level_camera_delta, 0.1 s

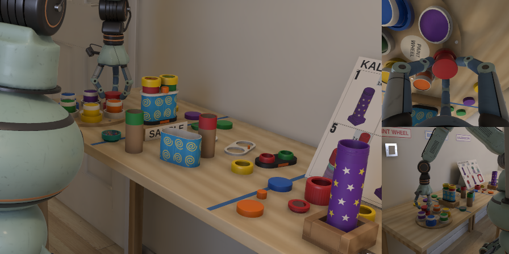R -211 394 1534, 1 100 1, 87 -1 50, 49, tips 0 -33 145, 28 16 146, -28 17 146. Base. Camera 451, 2 30 95, 100 -6 0

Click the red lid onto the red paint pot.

R500501500500500500502t500499500i500500500m499500500 B500500500
